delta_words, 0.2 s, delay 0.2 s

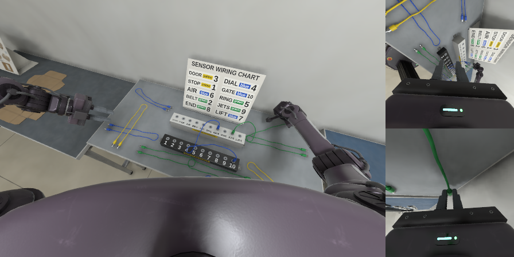R 609 670 422, 71 70 6, -9 0 100, 12. L -364 459 324, 65 73 22, 53 -65 55, 28. Base. Head 0 60. Camera 708, 0 87 49, 100 0 0

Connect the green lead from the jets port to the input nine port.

R up 87 near 1 tipaway 0 close 12 L up 1 near 1 B500500500 E499500
